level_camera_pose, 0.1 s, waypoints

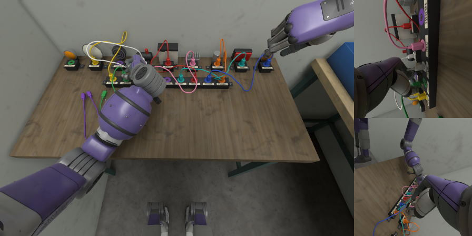R 239 235 302, -4 91 41, -99 1 -14, 14, tips 15 27 124, 15 68 126, 6 43 74, -10 40 66. L -201 423 425, -83 50 23, -27 -1 -96, 3, tips 16 -35 124, 16 -59 125, 7 -45 63, -10 -43 56. Base. Head 0 62. Camera 482, 0 88 47, 100 0 0
R560559325496591541401501486014t500500500i500500500m500500500r500500500 L450606356417550523473499404003t500500500i500500500m500500500r500500500 B500500500 E500500

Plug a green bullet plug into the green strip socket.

R560559325496591541401501486013t499501500i500501500m500499500r500500499 L450607356418551524473501404000t500487496i502512496m500501501
